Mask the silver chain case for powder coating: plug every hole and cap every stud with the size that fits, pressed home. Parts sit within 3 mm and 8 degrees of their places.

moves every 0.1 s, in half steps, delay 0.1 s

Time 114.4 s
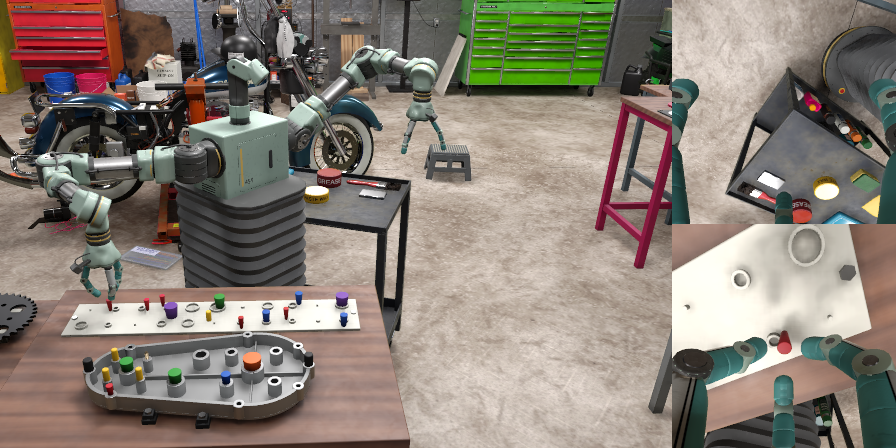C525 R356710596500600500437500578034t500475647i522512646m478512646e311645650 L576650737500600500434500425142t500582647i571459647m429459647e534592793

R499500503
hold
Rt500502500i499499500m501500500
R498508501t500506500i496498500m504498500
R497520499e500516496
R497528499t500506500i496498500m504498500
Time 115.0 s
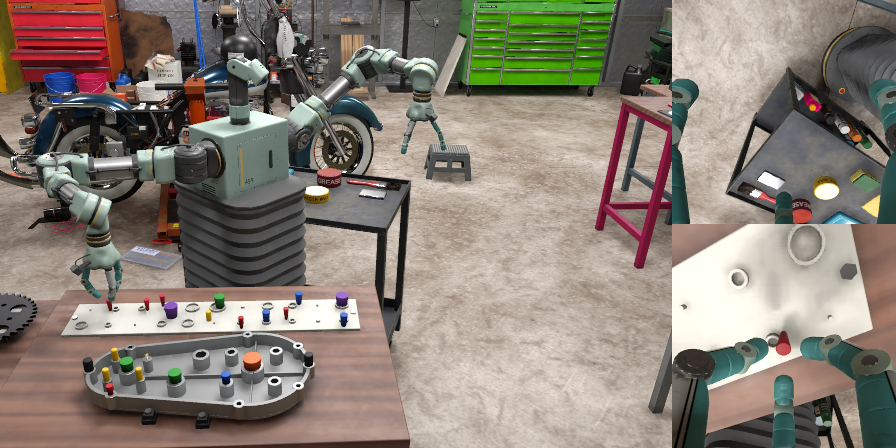C525 R356711597500600500437500578031t500477647i521512647m479512646e311645650 L576650737500600500434500425142t500582647i571459647m429459647e534592793

R500524500t500506500i496498500m504498500
R501516502t500506500i496498500m504498500
Rt500506500i496498500m504498500
R499500503t500506500i496498500m504498500
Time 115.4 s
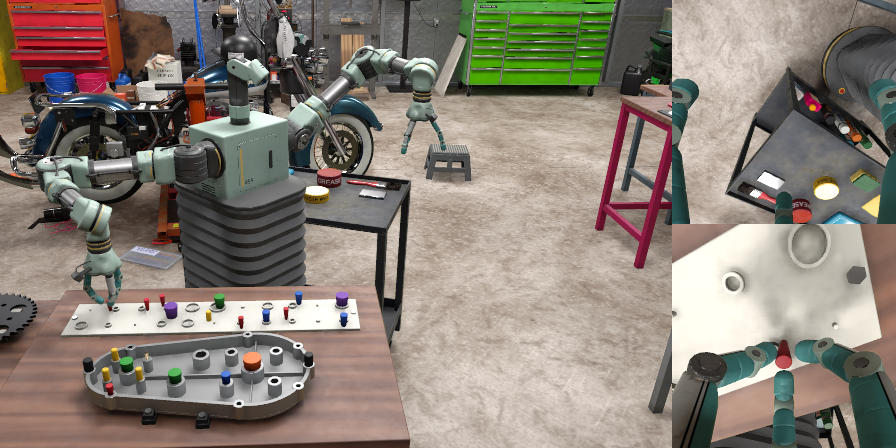C525 R356716596500600500437500578019t500485647i516509647m484509647e311648650 L576650737500600500434500425142t500582647i571459647m429459647e534592793

Rt500506500i496497500m504498500
R498488501t500506500i496497500m504497500
R498476501t500502499i498499499m501499499
R508458486t500505497i494497497m506496497
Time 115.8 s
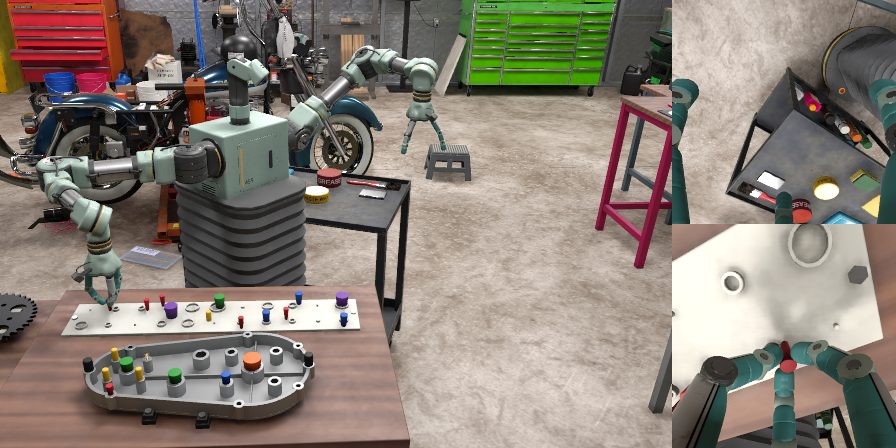C525 R356716596500600500437500578010t500491648i513508647m487508647e311648650 L576650737500600500434500425142t500582647i571459647m429459647e534592793

R520444467t500507495i491495494m509495494
R538440437m509495495e527484428
R551446413e542492401
R563460398i492495496e552498391
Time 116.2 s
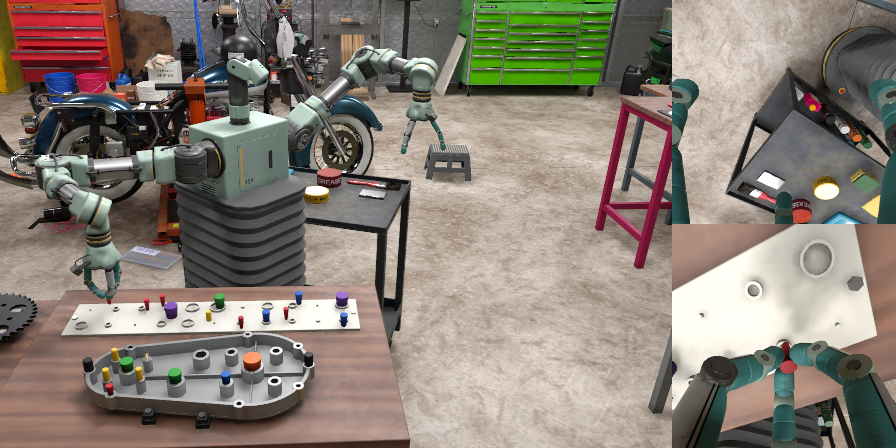C525 R359708591500600500437500578008t500492646i512507646m488507646e313644644 L576649737500600500434500425142t500582647i571459647m429459647e534592793

R566472390e564500385
R565484388e572504388
R565490388
R565494388
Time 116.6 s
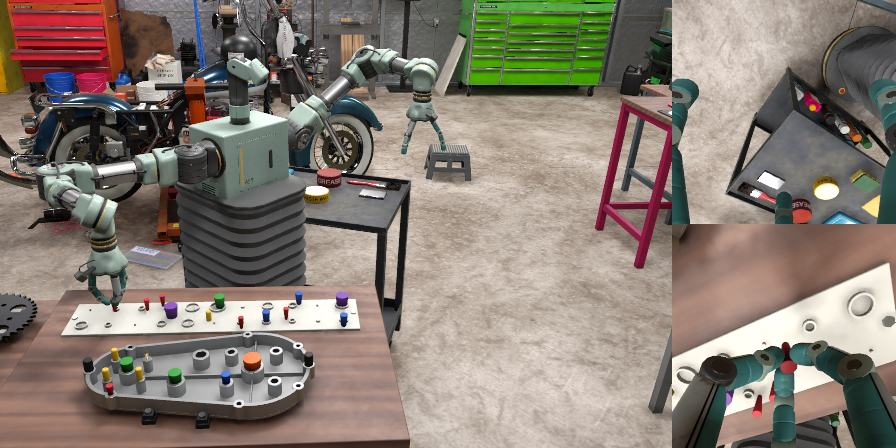C525 R370702572500600500437500578008t500492646i512507646m488507646e323644625 L576650736500600500434500425142t500582647i571459647m429459647e534592793

R566496390
R562496396
R557496406
R543500431
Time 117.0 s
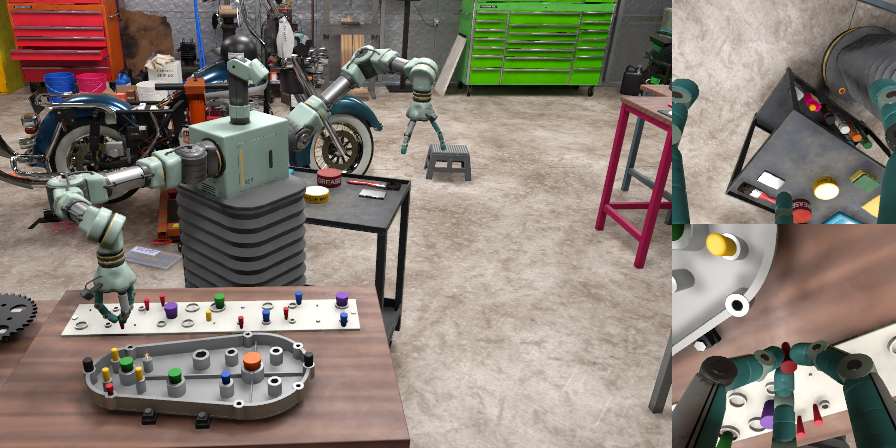C525 R381702553500600501437500578008t500492646i512507646m488507646e338646608 L576650737500600500434500425142t500582647i571459647m429459647e534592793

R527506458
R512508481
hold
hold
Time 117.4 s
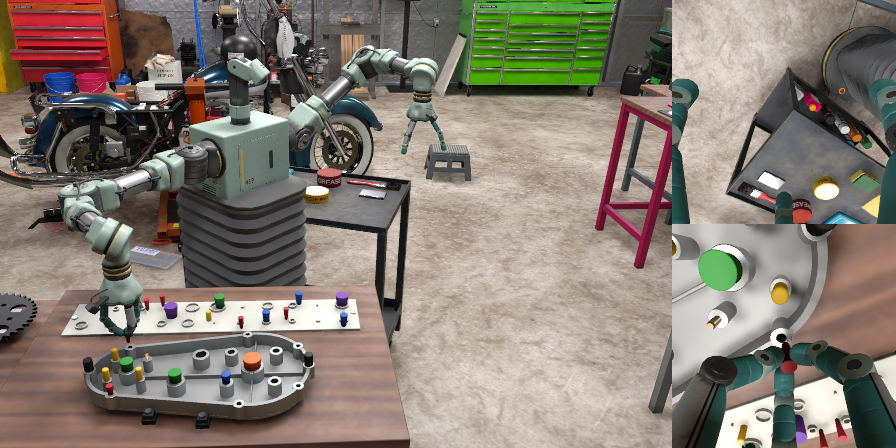C525 R387703543500600501437500578008t500492646i512507646m488507646e347648601 L576650736500600500434500425142t500582647i571459647m429459647e534592793

hold
hold
R503500501
R504502500
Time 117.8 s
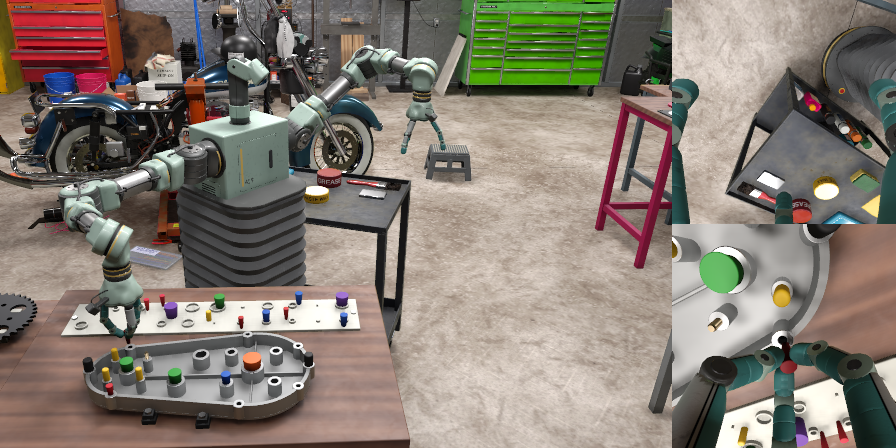C525 R387703542500600500437500578008t500492646i512507646m488507646e347648600 L576649737500600500434500425142t500582647i571459647m429459647e534592793

R503504501
R501506502
R499510503
R500514504
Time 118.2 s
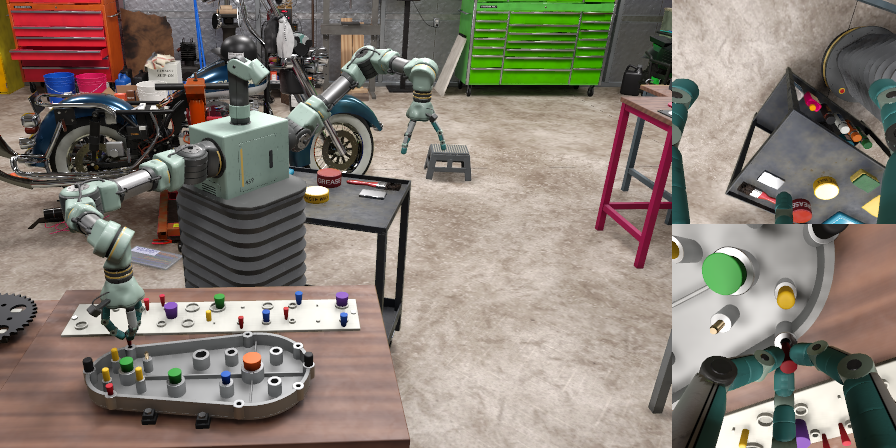C525 R388705542500600500437500578008t500492646i512507646m488507646e347648600 L576650737500600500434500425142t500582647i571459647m429459647e534592793

R500512504
hold
hold
hold
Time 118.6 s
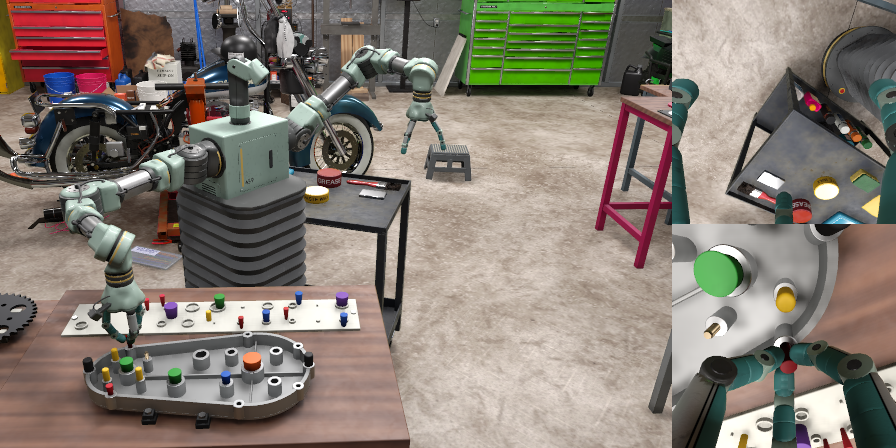C525 R388707542500600500437500578008t500492646i512507646m488507646e347648600 L576649737500600500434500425142t500582647i571459647m429459647e534592793

R500506500t500508496i488494494m511494494
R502518499t500516491i479489486m521489486
R502524499t500524484i470483476m530483476
R501524502m530483476
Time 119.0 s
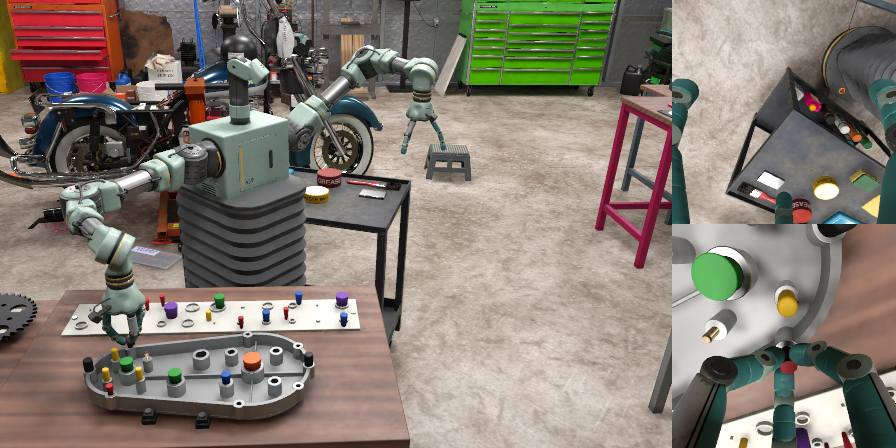C525 R388709542500600500437500578007t500493646i512507646m489507645e348649600 L576650737500600500434500425142t500582647i571459647m429459647e534592793

R499532503i470484476
R497544503i470484477
R497544503t500523485m528484478
R497538503
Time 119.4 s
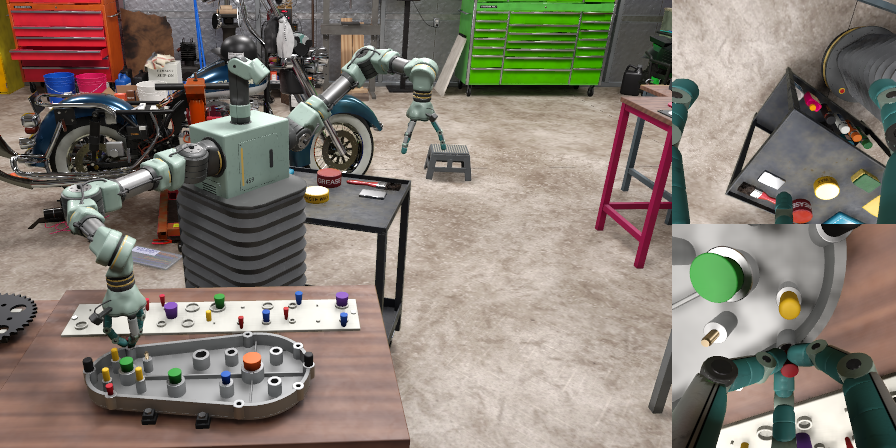C525 R388710542501600498437502578004t500494645i512505644m490506644e348649600 L577650738500600500434500425142t500582647i571459647m429459647e534592793

R496514501
R496492501
R497488503
R497490503
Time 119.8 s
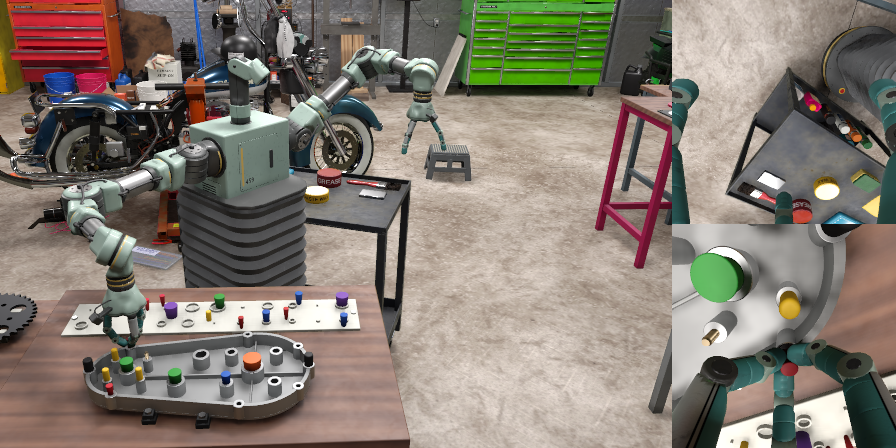C525 R388709542500600500437500578005t500494645i512505645m489506644e348649600 L577650737500600500434500425142t500582647i571459647m429459647e534592793

hold
hold
hold
R500494504t500518488i477487484m523487484
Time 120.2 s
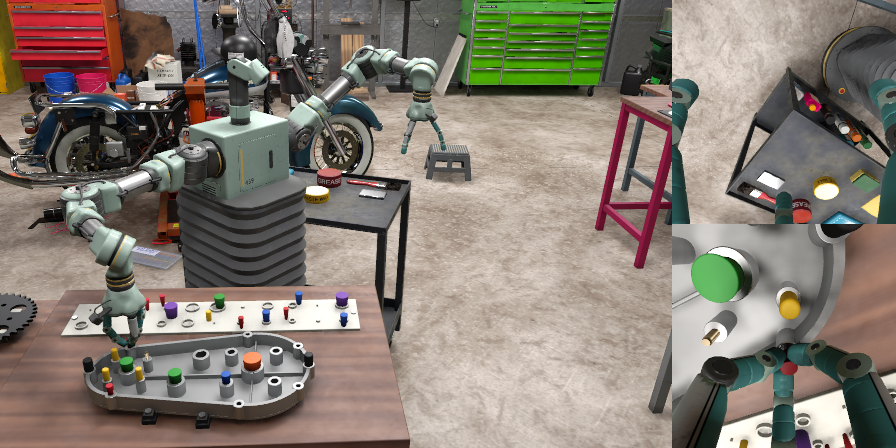C525 R388709542500600500437500577005t500493646i512505645m489506645e348649600 L576649737500600500434500425142t500582647i571459647m429459647e534592793

R500496504t500507497i491495496m508495496
Rt500499500i500501500m499500500
R498492505t500498500i501501500m498501500
R498478511t500498499i502502499m498502499
R496464523t500497499i503502500m497502500
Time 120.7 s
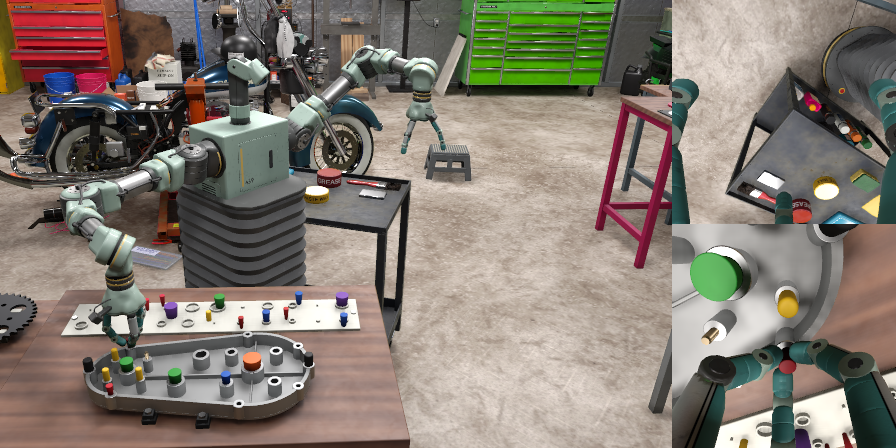C525 R388709542500600500437500578011t500490647i514506646m487506645e348649600 L576649737500600500434500425142t500582647i571459647m429459647e534592793

R493458556t500486499i511507500m490507501
R488464588t500485498i511507500m492505501
R483476615t500489500i506505501
R481488628t500497501i500501501m498501501e429490562
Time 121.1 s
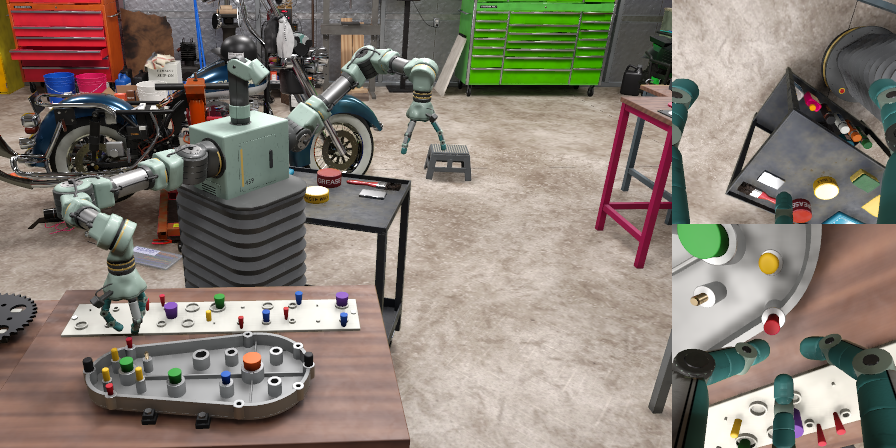C525 R387703551500600500437500578034t500475646i523512646m479512646e342647604 L576649736500600500434500425142t500582647i571459647m429459647e534592793

R481496633t500501501e431494566
R483500632e437498566
R484502630e443496566
R484510630e450494566
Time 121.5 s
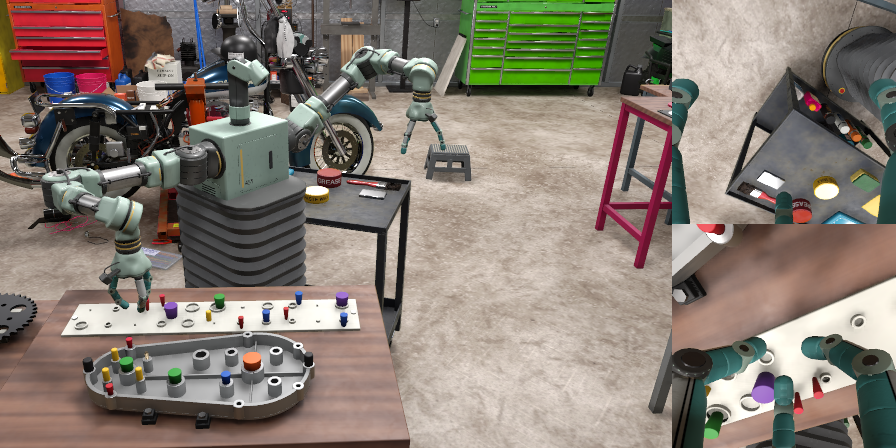C525 R384702574500600499437501578035t500475647i522512647m478512647e330645616 L576649737500600500434500425142t500582647i571459647m429459647e533593793

R483520621e453498564
R486528605e464502554
R489534574e477508536
R493538545
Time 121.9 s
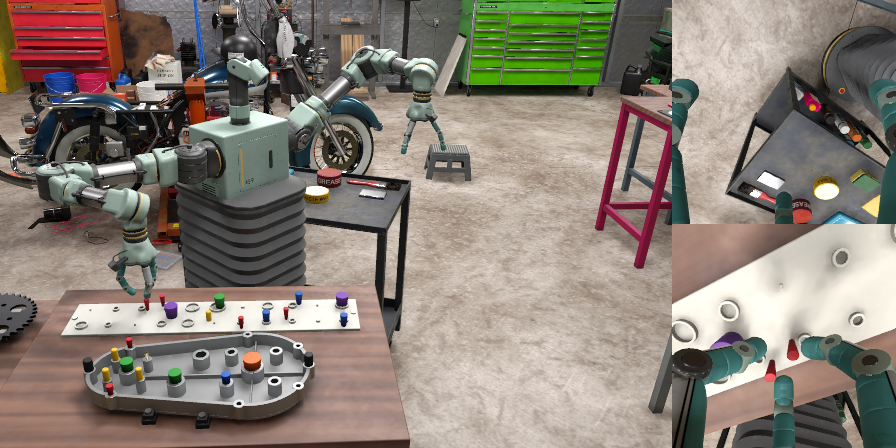C525 R381706594500600499437500578034t500475647i522512647m478512647e321644628 L576650737500600500434500425142t500582647i571459647m429459647e534592793

R495528521
hold
R499502503
hold
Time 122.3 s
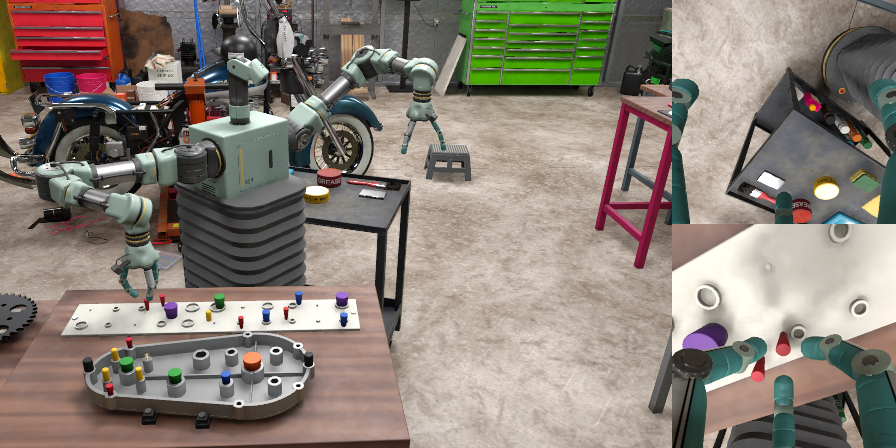C525 R381711598500600500437500578034t500475647i522512647m478512647e319645631 L576650737500600500434500425142t500582647i571459647m429459647e534592793

hold
hold
hold
hold
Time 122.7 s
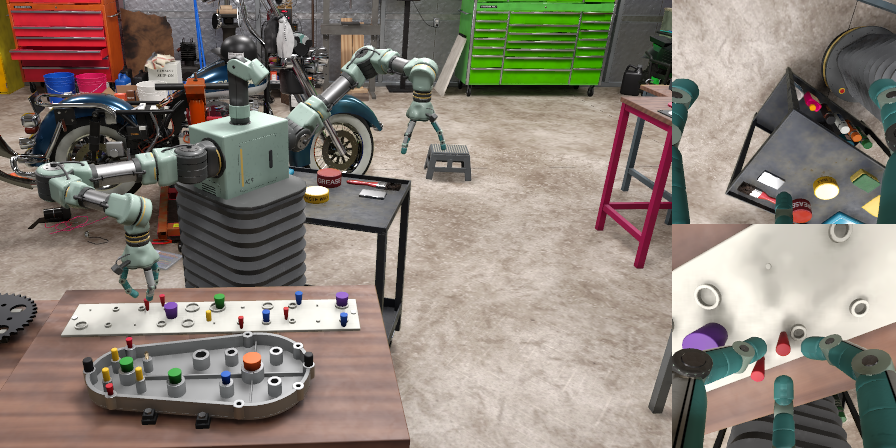C525 R381711598500600500437500578034t500475647i522512647m478512647e319645631 L576650737500600500434500425142t500582647i571459647m429459647e534592793

R498500501
hold
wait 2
R499510503t500504500i496498500m504498500
R499522503t500505500i495498500m505498500
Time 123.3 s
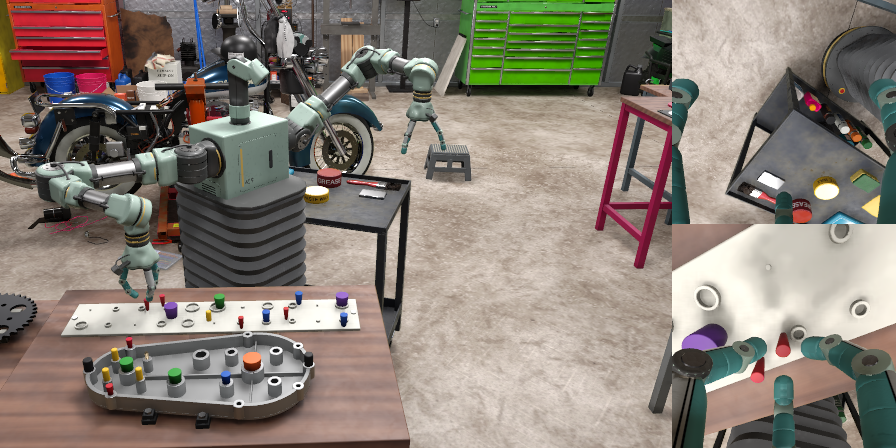C525 R381711597500600500437500578034t500475647i522512647m478512647e319645631 L576650737500600500434500425142t500582647i571459647m429459647e534592793

R500528500t500505500i495498500m505497500
R500522500t500505500i495497500m505497500
R500512500t500505500i495497500m505497500
Rt500505500i495497500m505497500
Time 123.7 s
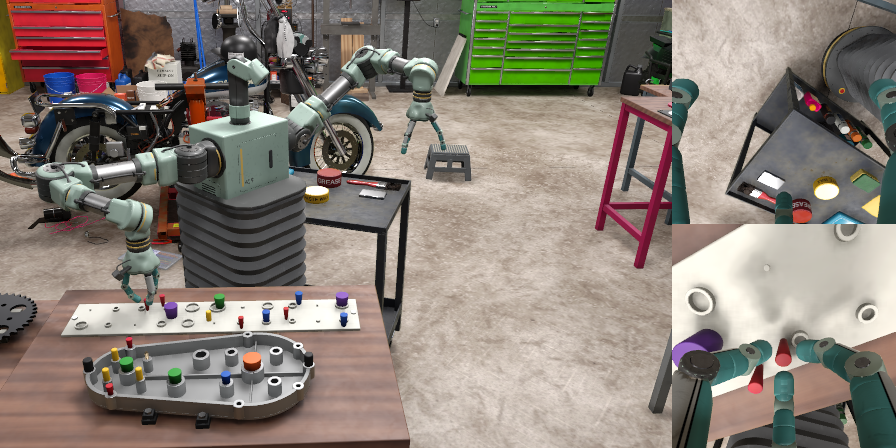C525 R381715597500600500437500578023t500481647i517510647m483510647e319646630 L576650737500600500434500425142t500582647i571459647m429459647e534592793

Rt500505500i495497500m505497500
R499496503t500505500i495497500m505497500
R499486503t500505500i495497500m505497500
R502472499t500502499i497498498m504498498
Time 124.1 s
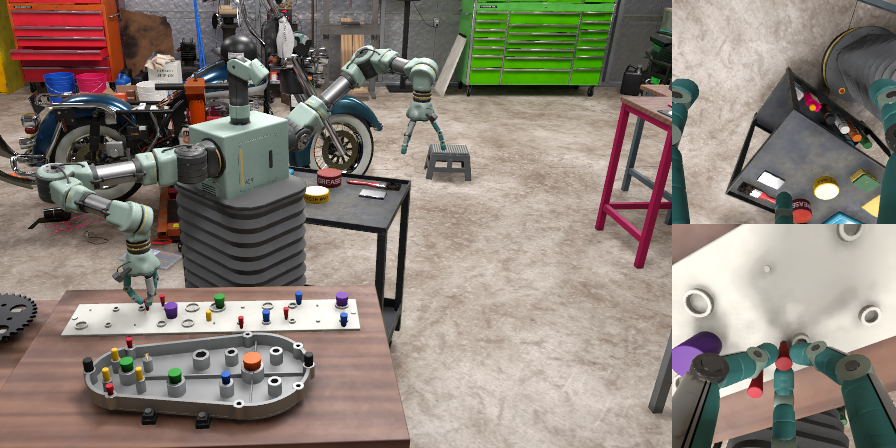C525 R381716597500600500437500578011t500486647i512507647m488507647e319646630 L576650737500600500434500425142t500582647i571459647m429459647e534592793

R520452491t500505497i492495495m508495495
R543442478t500506496i491494494m510494494
R572442463i491495495m509495495
R593450451
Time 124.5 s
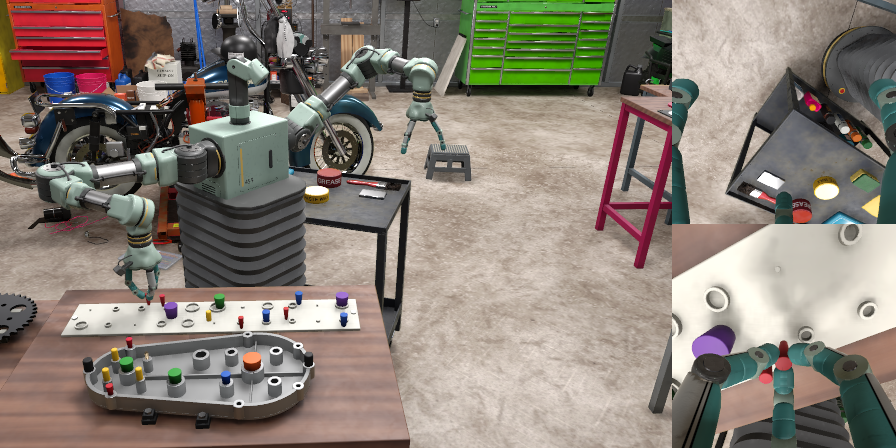C525 R384709596500600500437500578009t500487647i511506647m489506647e321645627 L576649737500600500434500425142t500582647i571459647m429459647e534592793

R607464443
R612474439
R614486439
R615490441
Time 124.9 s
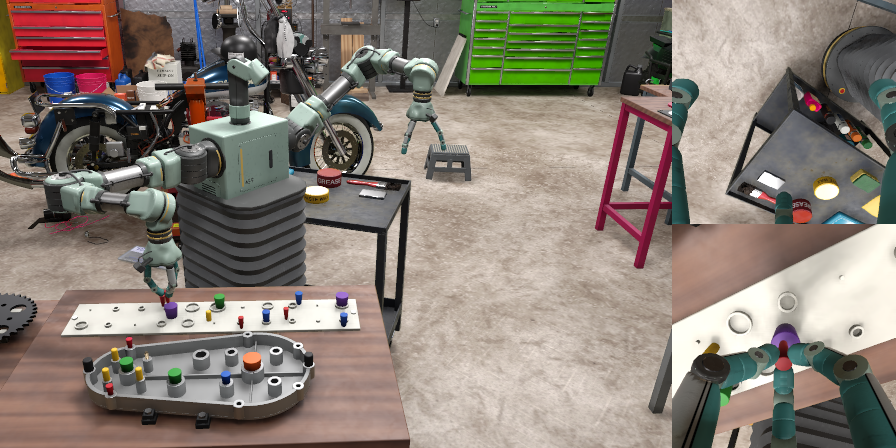C525 R401703586500600500437500578009t500487646i511506647m489506647e335646610 L577650737500600500434500425142t500582647i571459647m429459647e534592793

R615494441
R615496441e617506431 Le501500497
R614498439
R614496439
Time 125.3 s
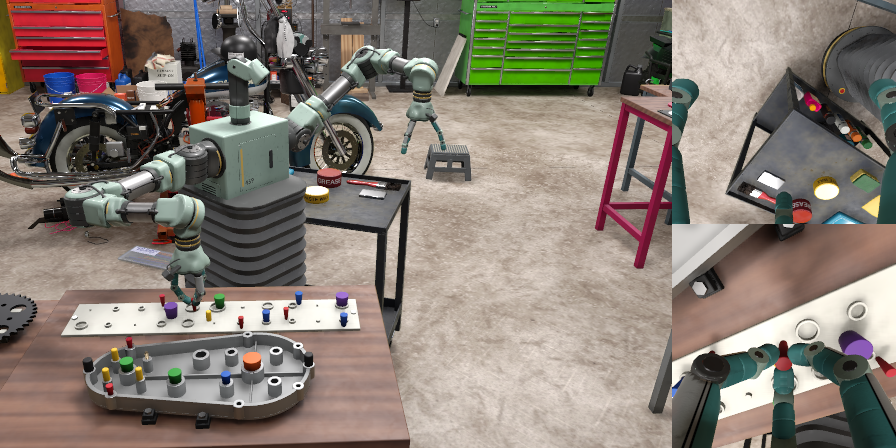C525 R421702575500600501437499578009t500487646i511506647m489506647e354648596 L576650737500600500434500425142t500582647i571459647m429459647e534592793

R614496439
R613496441
R603498445
R590498454
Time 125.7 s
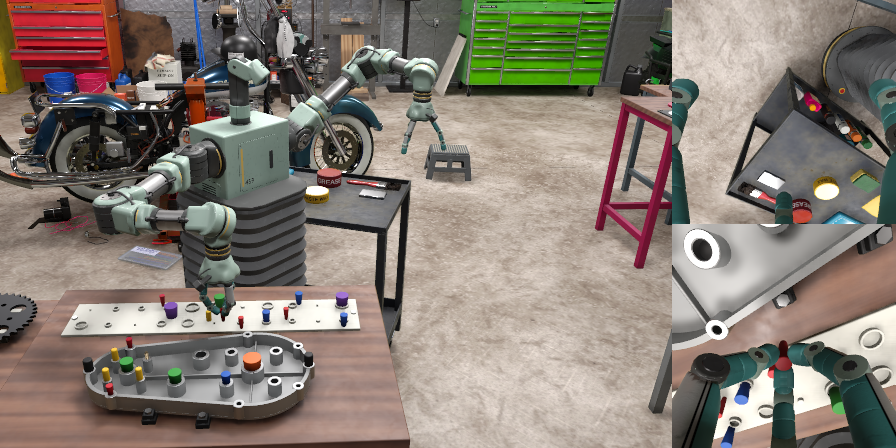C525 R441702564500600501437499578009t500487646i511506647m489506647e375648588 L577650737500600500434500425142t500582647i571459647m429459647e533592793

R563504468
R536508482
R514508493
hold
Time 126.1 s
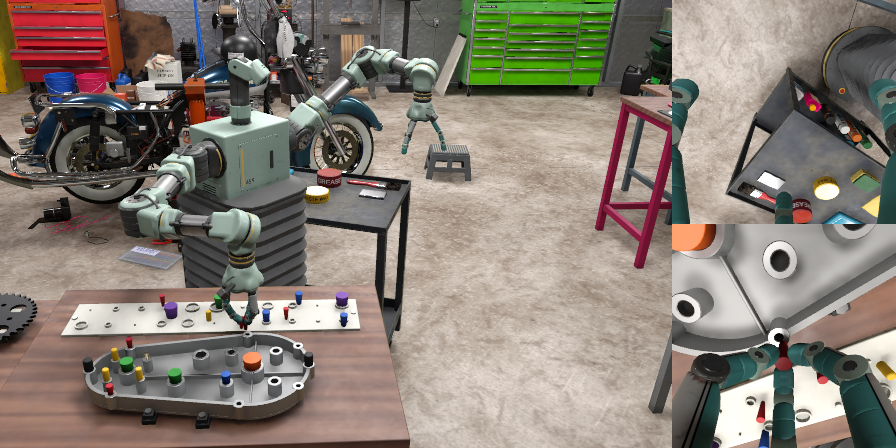C525 R454703557500600500437499578009t500487646i511506647m489506647e389648585 L577650737500600500434500425142t500582647i571459647m429459647e533592794

R498498501
hold
hold
R499500503
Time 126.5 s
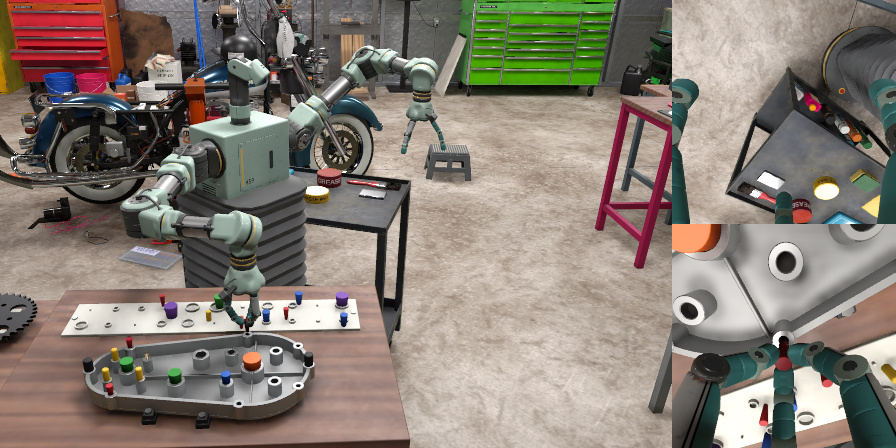C525 R455703556500600500437500578009t500487646i511506647m489506647e390649585 L576650737500600500434500425142t500582647i571459647m429459647e533592794

R500502504
R500504504
R498504505
R497510503
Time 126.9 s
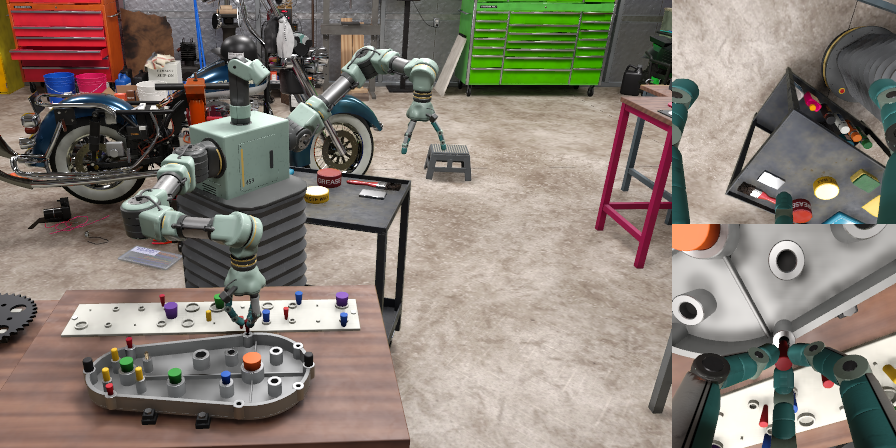C525 R455704557500600500437500578009t500487646i511506647m489506647e390649585 L577650737500600500434500425142t500582647i571459647m429459647e533592793

R497514503
R498512501
hold
hold
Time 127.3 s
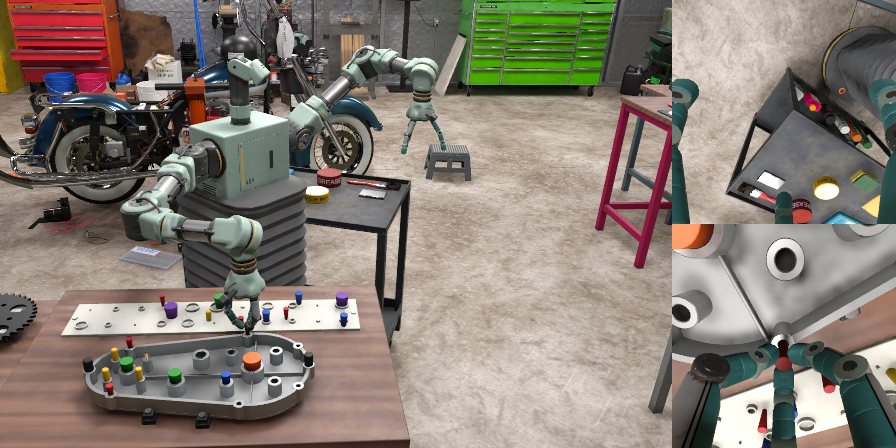C525 R455706557500600500437500578009t500487646i511506647m489506647e390650585 L576650737500600500434500425142t500582647i571459647m429459647e533592793

R499498503
hold
R499500503t500508496i488494493m512493493
R498508501t500516491i479489485m521488485
R498518501t500524485i470484475m530483474
R498522501t500524485i470483475m531483474
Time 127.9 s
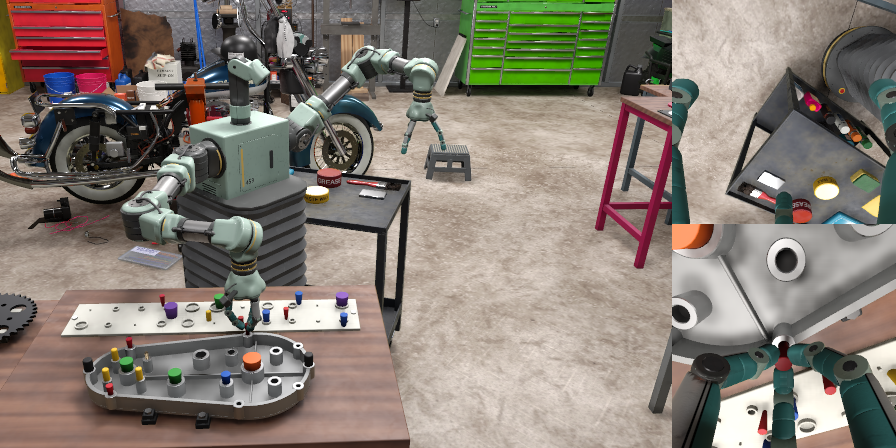C525 R455707557500600500437500578008t500488646i510506646m490505647e390651585 L576650737500600500434500425142t500582647i571459647m429459647e533592793

R499522503
R497532503m530483475
R496544501i470484476
R498544501
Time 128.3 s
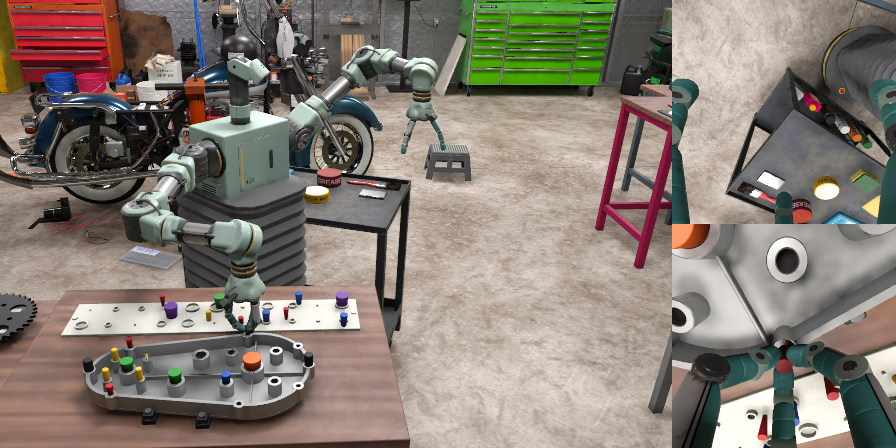C525 R455709557501600499437501578006t500489645i510505645m490505646e390652585 L576650737500600500434500425142t500582647i571459647m429459647e534592793

R498538501
R496516501
R496494501503500503500
R496490501
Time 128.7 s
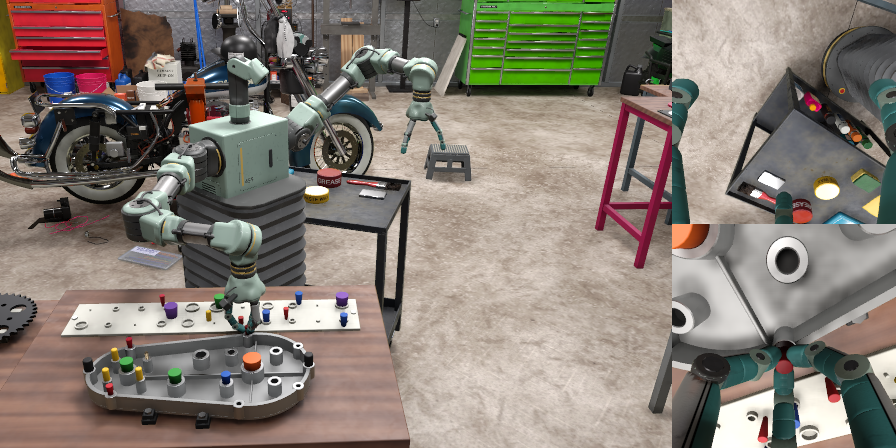C525 R455709557501600499437502578006t500489645i510505645m491505645e390652585 L576650738500600500434500425142t500582647i571459647m429459647e534592793

hold
R497492503
Ri470482475
hold
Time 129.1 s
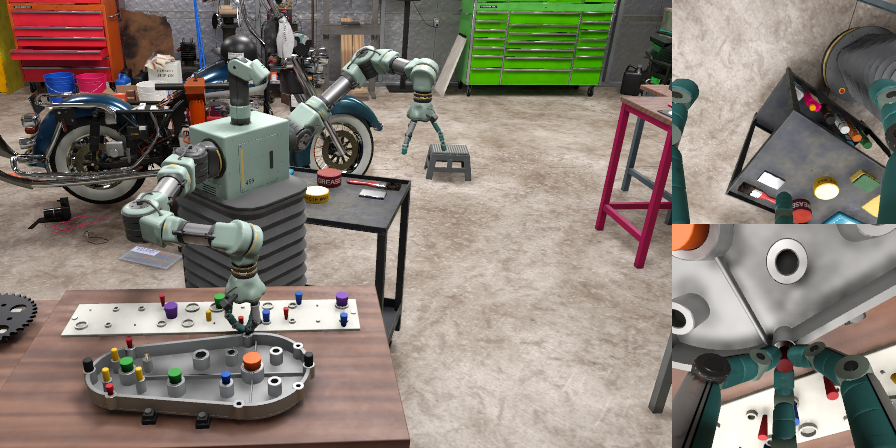C525 R455709556500600500437500578007t500489645i510506646m490506646e390651585 L577650736500600500434500425142t500582647i571459647m429459647e533592793

Rt500518490i476486483m524487483
R499494503t500507497i491495495m509495495
R499496503t500499500i500501500m499500500
Rt500498500i501501500m498501500
R499492503t500497499i502502499m498501499
R498476505t500497499i503502499m497502499
